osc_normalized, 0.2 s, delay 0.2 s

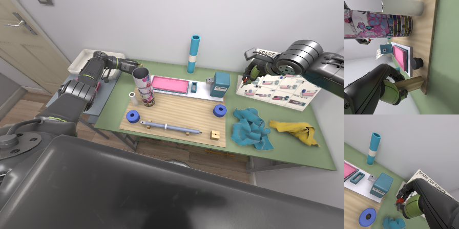R 534 -198 994, 1 5 -100, 100 -2 1, 8, tips 15 36 123, 24 58 124, 5 59 124, -10 43 56, -22 41 51. L 634 362 834, 75 -19 -63, 26 97 2, 12, tips 15 -32 124, 24 -59 125, 6 -60 125, -10 -40 63, -21 -39 57. Base. Head 14 62. Camera 87 16 1399, 46 12 -88, 25 -97 0

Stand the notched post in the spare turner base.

[-0.001, 0.002, 0.001, 0.000, 0.000, 0.000, 1.00, 0.000, 0.000, 0.000, 0.000, 0.000, 0.000, 0.000, 0.000, 0.000, 0.000, 0.000, 0.000, 0.000, 0.000, 0.000, -0.036, -0.149, 0.231, 0.019, 0.049, 0.023, 1.00, 0.000, 0.000, 0.000, 0.000, 0.000, 0.000, 0.000, 0.000, 0.000, 0.000, 0.000, -0.008, -0.002, 0.000, -0.007, 0.000, 0.000, 0.000, 0.000, 0.000]
